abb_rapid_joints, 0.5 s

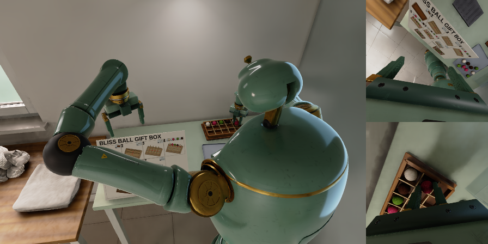R joints 65 55 -76 65 -127 87 56, 502 -464 58, 1 -1 -100, -95 -31 0, 30. L joints 137 51 -112 101 160 -121 88, 425 277 433, 0 0 -100, 0 -100 0, 110. Torso joints 415. Base. Camera -178 433 891, 66 -44 -61, -58 -81 -3
T_ROB_R: MoveAbsJ [64.5,55.0,-75.9,65.2,-126.8,87.4,56.2], vmax, fine, tool0;
T_ROB_R: g_MoveTo 29.7;
T_ROB_L: MoveAbsJ [137.3,50.6,-111.9,100.6,159.6,-120.8,88.0], vmax, fine, tool0;
T_ROB_L: g_MoveTo 110.0;
Set_torso [414.8];
Set_base [0.0,0.0,0.0];

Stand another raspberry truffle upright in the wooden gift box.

T_ROB_R: MoveAbsJ [63.4,54.1,-75.7,63.7,-126.6,85.8,56.3], vmax, fine, tool0;
T_ROB_R: g_MoveTo 27.8;
Set_base [-0.2,-0.1,0.0];
